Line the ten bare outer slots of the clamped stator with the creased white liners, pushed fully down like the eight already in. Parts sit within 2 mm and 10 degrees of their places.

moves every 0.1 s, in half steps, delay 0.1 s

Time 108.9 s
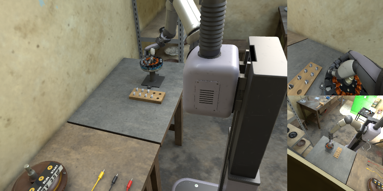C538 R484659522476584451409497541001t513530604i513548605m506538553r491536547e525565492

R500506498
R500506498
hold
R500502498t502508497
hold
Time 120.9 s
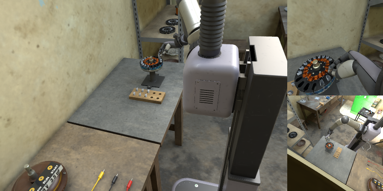C538 R503660543431562463454503589000t513530604i513548605m506538553r491535547e534573499

R500502498
hold
hold
hold
R498502498
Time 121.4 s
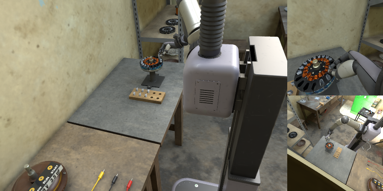C538 R503660543431562463454502589000t513530604i513548605m506538553r491535547e534574499

R498504498
hold
Rt501506498i501494498r500501500
Rt500502499i500498499
R498498498t500499500i500501500r500499500
R498494498t500498500i500502500r500499500
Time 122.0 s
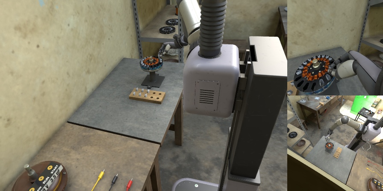C538 R503661543431562463454502589001t514529604i513548605m506538553r491536547e534574499

R498486498t500497500i500503500
R498480496500498502500t500496500i500504500
R497476492501494506500t499498500i499504500m500500501r500500501
R494476487501488512500t499499500m500501503r500499504
R492478481500482518500m500499505r501498505
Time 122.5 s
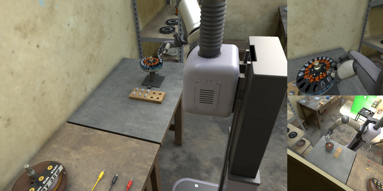C538 R502658542431561461452502588007t513525604i513553605m506538554r491535548e533573498

R489480477501476524500t500499500i500501500m500499503r501499505
R485484474499470528500m499499505r500500504
R485488472497468530500m499500504
R484494470497466530500m500500504r500500502
R485498472495468531500m500500502e537548522
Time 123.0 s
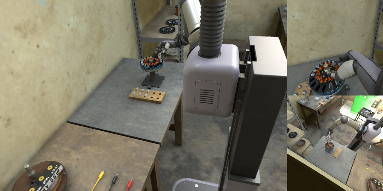C538 R500654537430549448437492578008t513525604i513554605m505537561r491534554e537576500

R487502475495472527500
R490506483496482519500m500500501
R495510491499490510500
R497514494
R500516498
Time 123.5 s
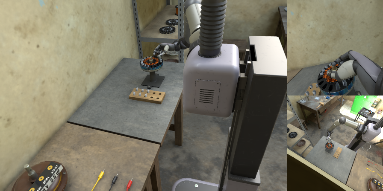C538 R498655533432537436428484567008t513524604i513554605m505537562r492533555e543584504

R500518498
R502520498
R502524498
R502528500
R502532500
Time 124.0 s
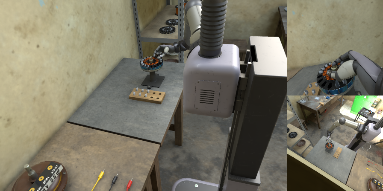C538 R498657533432537437428482567008t513524604i513554605m505537562r491533555e544587505

R502536500
R500538502r500501501
R502538502
R502532502r501500502
R502526500r501500502
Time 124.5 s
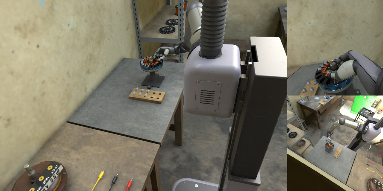C538 R498661533432539437428481566008t513524604i513554605m505537562r491534555e545590505

R500520498r501500502
Rr501500502
R498520496
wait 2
R498502496492502497500
R492482497492508497500
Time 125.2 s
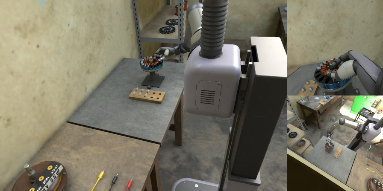C538 R498662533432539438428480566008t513524604i513554605m505537562r491534555e546591506

R467462496493530495500
R443442492499554492500
R426436484503576488500
R413440478504588483500i499507502r500500499e446380436
R416458473502590480500e440396430
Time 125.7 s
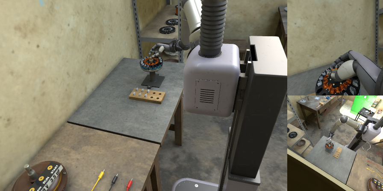C538 R488653533418542461451484586008t513524604i513553605m505537563r492534557e539577501

R426468468498588478500r499500499e429414428
R435478459496586478500e419432425
R444486450494584481500e404446418
R453496443492582481500e389462408
R462506436490584483500e382478401
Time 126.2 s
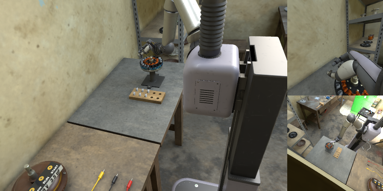C538 R473647528417554513508489599008t513524604i513554605m505537563r491534556e524559486

R472516431490586483500e391494406
R484530427486592485500e402512419
R496542426484596486500e417528439
R506552429481600488500
R512560432479602490500
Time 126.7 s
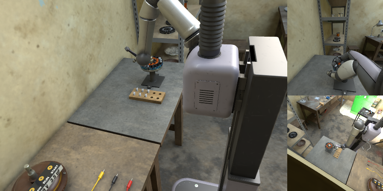C538 R469652516445565553564492576008t513524604i513554605m505537563r491534556e503557468

R517564436477602493500
R519568441475602497500
R524572447476600499500
R527576451476598503500
R527576457478592504500
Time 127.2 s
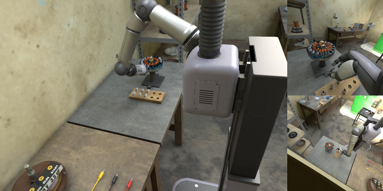C538 R473666504492576565599497516008t513524604i513554605m505537563r491534556e492571469

R526574463483584506500
R523568469487570506500
R519562476489556505500
R514550482493536505500
R509538489496522504500
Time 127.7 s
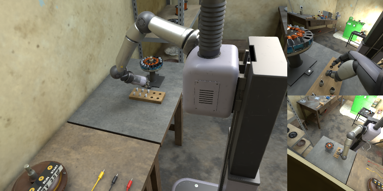C538 R479681497521583552593499464008t513524604i513554605m505537563r491534556e490587477

R505522493
hold
hold
hold
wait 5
R503514508
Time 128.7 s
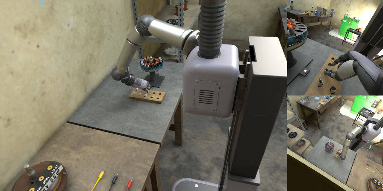C538 R480686497523584550591500458008t513524604i513554605m505537563r491534556e490591479

R506528515500498500500
R508534519
R508528515
R505520509
R502512504
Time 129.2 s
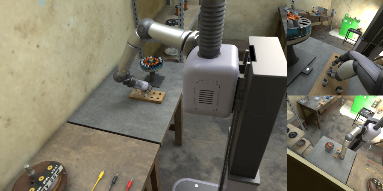C538 R481691500523584550591500459008t513524604i513554605m505537563r491534556e490595480

R502506502
R502502500
hold
Rt499503500i500496500
Rt500504500i501495500
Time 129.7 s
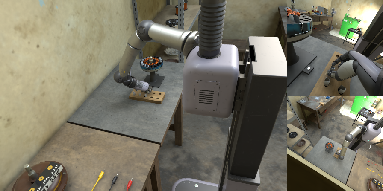C538 R481692501522584550591500459008t513524604i513554605m505537563r491534556e490596480

Rt500504500i501495500
Rt500504500i500495500
Rt500504500i500495500
Rt500501500i500498499
Rt500504499i501494498m500500499r500500499
